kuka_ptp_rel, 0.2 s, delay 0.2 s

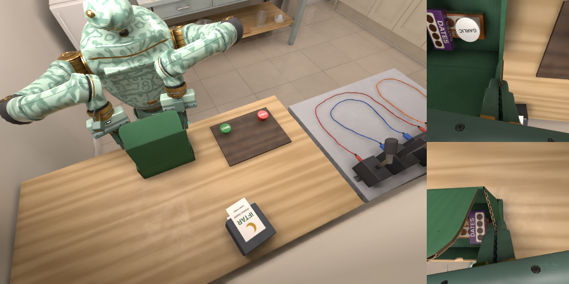R joints 121 32 -77 99 -133 119 16, 591 -121 187, 33 6 -94, 18 -98 0, 2. L joints 137 28 -98 97 -112 98 29, 592 92 185, 34 -6 -94, 18 98 0, 2. Torso joints 148. Base. Camera 1039 37 752, -50 18 -84, 38 92 -3

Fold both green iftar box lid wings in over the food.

R: PTP_REL {A1 -1.54, A2 2.14, A3 -0.32, A4 10.59, A5 -6.86, A6 -1.42, A7 10.53}
R: GRIP(0.2)
L: PTP_REL {A1 0.21, A2 1.56, A3 -0.52, A4 10.24, A5 -7.93, A6 -2.29, A7 13.24}
L: GRIP(0.2)
